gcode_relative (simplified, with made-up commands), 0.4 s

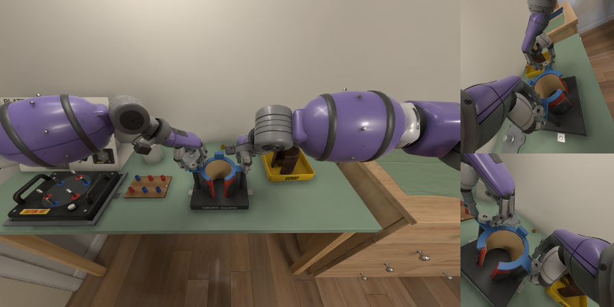R 515 -44 951, 0 0 -100, 98 21 0, 30, tips 15 24 124, 24 69 125, 6 69 125, -10 41 60. L 514 118 950, 0 1 -100, -51 86 1, 26, tips 15 -26 123, 25 -68 125, 5 -67 124, -10 -43 56. Base. Head 0 42. Camera 176 0 1302, 74 0 -67, 0 -100 0

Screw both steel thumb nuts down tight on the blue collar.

T1 G91 G1 X-0.1 Y0.6 Z-0.2 A0.1 B0.0 C36.6 S30.7
T1 M100 (middle) -0.1 0.9 0.0
T1 M100 (ring) 0.0 -1.0 3.0
T2 G91 G1 X0.1 Y-0.9 Z-0.2 A-0.2 B0.0 C36.1 S29.8
T2 M100 (thumb) 0.3 1.7 1.1
T2 M100 (index) -0.8 -1.2 0.0
T2 M100 (middle) 1.0 -2.5 1.3
T2 M100 (ring) 0.0 2.4 8.0
